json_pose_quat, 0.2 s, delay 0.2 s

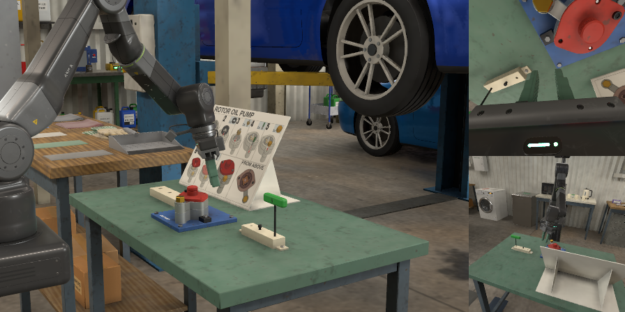R 623 90 921, 16 -13 -98, 37 93 -6, 26. Base. Camera -172 -1338 1298, 51 84 -19, 86 -52 -1
{"arm": {"position": [0.623, 0.090, 0.921], "rotation": [0.089, 0.185, 0.977, -0.050], "gripper": 0.026}, "base": [0.000, 0.000, 0.000]}

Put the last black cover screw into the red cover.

{"arm": {"position": [0.633, 0.046, 0.911], "rotation": [0.088, -0.216, 0.966, -0.115]}}
